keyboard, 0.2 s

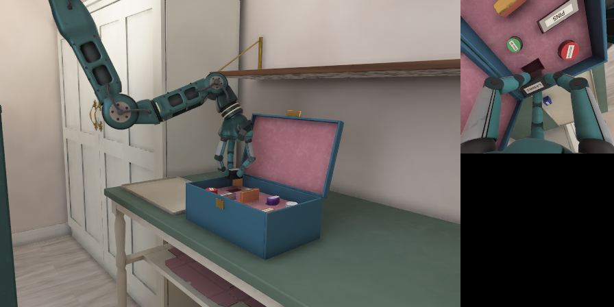R 10 219 997, -6 100 5, -94 -7 34, 28, tips 0 -23 152, 19 11 152, -19 11 152. Base. Camera 349, 0 17 99, 100 -2 0

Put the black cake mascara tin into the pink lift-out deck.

> d3 f15 s5 x15 middle 0 -1 0
